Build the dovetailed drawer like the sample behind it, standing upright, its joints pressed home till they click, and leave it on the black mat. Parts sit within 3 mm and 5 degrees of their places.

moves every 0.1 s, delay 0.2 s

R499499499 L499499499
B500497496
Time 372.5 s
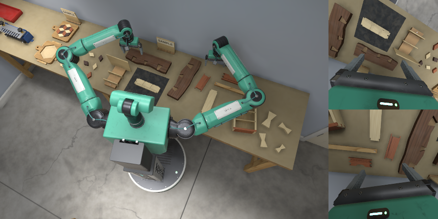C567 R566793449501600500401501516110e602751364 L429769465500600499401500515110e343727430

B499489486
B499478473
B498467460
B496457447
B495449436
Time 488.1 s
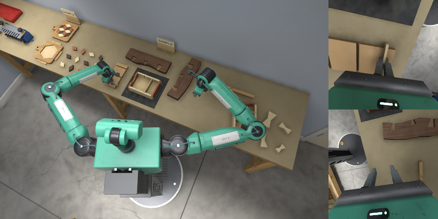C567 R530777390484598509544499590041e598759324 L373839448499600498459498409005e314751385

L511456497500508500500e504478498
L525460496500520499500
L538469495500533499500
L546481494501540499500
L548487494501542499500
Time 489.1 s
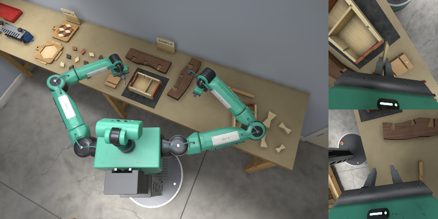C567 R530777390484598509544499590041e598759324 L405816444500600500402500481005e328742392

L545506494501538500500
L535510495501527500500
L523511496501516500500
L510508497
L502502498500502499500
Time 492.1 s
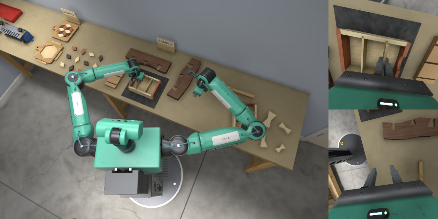C567 R530777390484598509544499590041e598759324 L429827440499600499410500543005e348749402

L499504499
L499502499
hold
hold
hold
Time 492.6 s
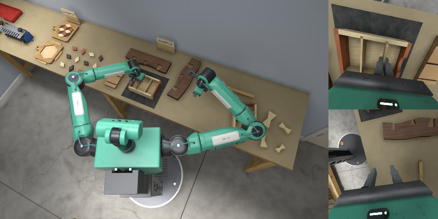C567 R530777390484598509544499590041e598759324 L429828441499600499410500543005e348750402

L499505499
L499510499
L499516499
L499517499
L499515499
L499510499
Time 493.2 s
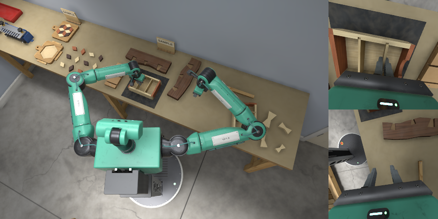C567 R530777390484598509544499590041e598759324 L429833440499600499410500543005e348752402

L499506499
L499503499
hold
hold
hold
L499503499500500500527
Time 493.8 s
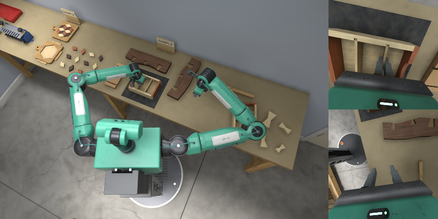C567 R530777390484598509544499590041e598759324 L429837440499600499410500543005e348755403

hold
hold
hold
L499493498
L499485499
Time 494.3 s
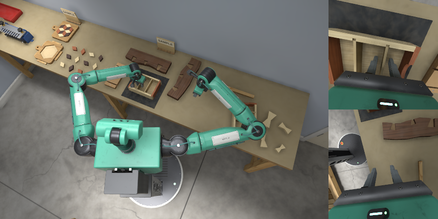C567 R530777390484598508544499590041e598759324 L429838441499600499410500543032e349755403

L499475499
L500466499e501482498
L500460499500500500540e501478497
L499457499500500500540
L499456499500500500540
